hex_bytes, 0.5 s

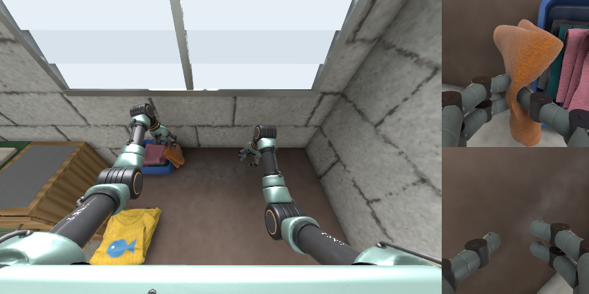R 138 651 445, -17 98 10, -69 -19 70, 29, tips 0 -24 146, 12 23 147, -12 23 147. L -272 613 523, 24 97 7, -97 24 1, 3, tips 0 9 142, 12 -12 145, -12 -11 145. Base. Head 0 50. Camera 768, 0 77 64, 100 0 0

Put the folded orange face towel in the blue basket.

800800800800800800C3D8008008008008008008008008007F4AA87C07AA80B801FFF800800800800800800800800800800800800800800
